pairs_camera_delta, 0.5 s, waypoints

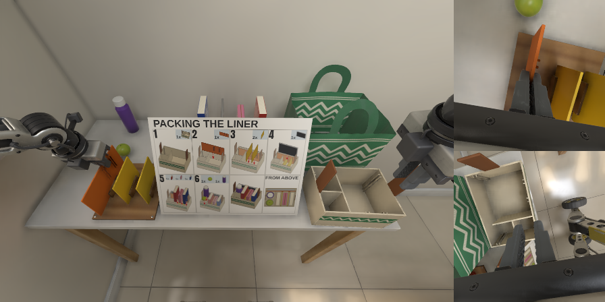R 340 52 358, 17 64 75, -5 76 -64, 15. L -378 38 582, 0 38 93, 100 1 0, 3. Base. Head 0 50. Camera 577, 0 -64 -77

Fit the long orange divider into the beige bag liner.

R: position x=+0 y=+0 z=+0 | L: position x=+14 y=-72 z=-106 rotation rx=+0.3 ry=+2.5 rz=+2.9 grip=-3 | base forward=+0 left=+0 turn_left=+0.0
